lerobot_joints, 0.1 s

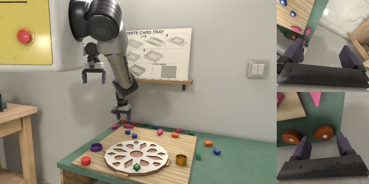R joints 46 7 -38 36 26 -67 34, 655 -210 886, 16 -6 -98, 29 96 -1, 65. L joints 73 7 -82 97 74 -98 88, 442 -76 1166, 0 0 -100, 0 100 0, 94. Torso joints 551. Base. Camera -552 -378 1290, 98 6 -18, 6 -100 1
{"right_j1.pos": 45.8, "right_j2.pos": 7.5, "right_j3.pos": -37.6, "right_j4.pos": 36.1, "right_j5.pos": 25.6, "right_j6.pos": -66.9, "right_j7.pos": 33.8, "right_grip.pos": 69, "left_j1.pos": 73.1, "left_j2.pos": 6.6, "left_j3.pos": -82.0, "left_j4.pos": 96.8, "left_j5.pos": 74.0, "left_j6.pos": -97.7, "left_j7.pos": 88.0, "left_grip.pos": 100, "t1.pos": 550.5, "forward.pos": 0.0, "left.pos": 0.0, "turn_left.pos": 0.0}

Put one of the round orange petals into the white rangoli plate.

{"right_j1.pos": 46.6, "right_j2.pos": 6.2, "right_j3.pos": -37.6, "right_j4.pos": 31.9, "right_j5.pos": 25.6, "right_j6.pos": -64.2, "right_j7.pos": 32.8, "right_grip.pos": 69, "left_j1.pos": 73.1, "left_j2.pos": 6.6, "left_j3.pos": -82.0, "left_j4.pos": 96.8, "left_j5.pos": 74.0, "left_j6.pos": -97.7, "left_j7.pos": 88.0, "left_grip.pos": 100, "t1.pos": 550.5, "forward.pos": 0.0, "left.pos": 0.0, "turn_left.pos": 0.0}
